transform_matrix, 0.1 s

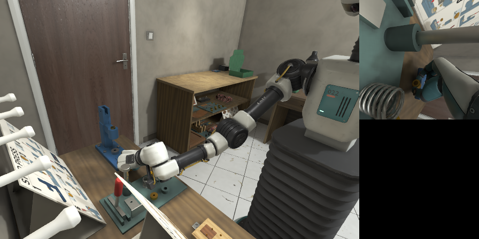R 608 -472 18, -31 -59 -75, 89 -46 0, 9, tips 15 29 124, 16 62 125, 6 44 67, -9 40 59, -21 40 54. Base. Camera 845 147 559, -56 -71 -42, -80 60 7
matrix: 0.343 0.888 -0.307 0.608 0.663 -0.460 -0.590 -0.472 -0.665 -0.001 -0.747 0.018; gripper: 0.009; thumb: 0.015 0.029 0.124; index: 0.016 0.062 0.125; middle: 0.006 0.044 0.067; ring: -0.009 0.040 0.059; little: -0.021 0.040 0.054
base: 0.000 0.000 0.000

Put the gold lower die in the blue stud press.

matrix: 0.343 0.888 -0.306 0.608 0.663 -0.460 -0.590 -0.472 -0.665 -0.001 -0.747 0.018; gripper: 0.000; thumb: 0.016 0.042 0.121; index: 0.017 0.050 0.121; middle: 0.006 0.044 0.065; ring: -0.010 0.041 0.058; little: -0.021 0.040 0.052
